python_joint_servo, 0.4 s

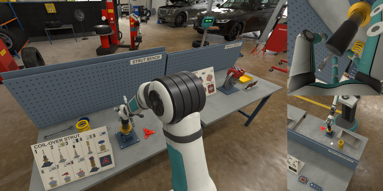R joints -9 21 119 -1 -3 -89, 680 104 299, 68 11 -73, -16 99 0, 71, tips 0 -44 147, 107 -35 134, 25 35 147, -26 35 147, -107 -35 134. Torso joints 683. Base. Head -17 37. Camera 25 162 943, 76 -23 -61, -29 -96 0
arm.servo_j([-0.164, 0.366, 2.070, -0.011, -0.053, -1.558])
arm.gripper.move(0.071)
arm.move_thumb(0.000, -0.044, 0.147)
arm.move_index(0.107, -0.035, 0.134)
arm.move_middle(0.025, 0.035, 0.147)
arm.move_ring(-0.026, 0.035, 0.147)
arm.move_little(-0.107, -0.035, 0.134)
torso.move(0.683)
base.move(0.000, 0.000, 0.000)
head.move(-0.297, 0.652)

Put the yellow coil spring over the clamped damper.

arm.servo_j([-0.165, 0.312, 2.112, -0.012, -0.041, -1.556])
arm.gripper.move(0.090)
arm.move_thumb(0.000, -0.054, 0.147)
arm.move_index(0.112, -0.036, 0.129)
arm.move_middle(0.032, 0.044, 0.147)
arm.move_ring(-0.032, 0.044, 0.147)
arm.move_little(-0.112, -0.036, 0.130)
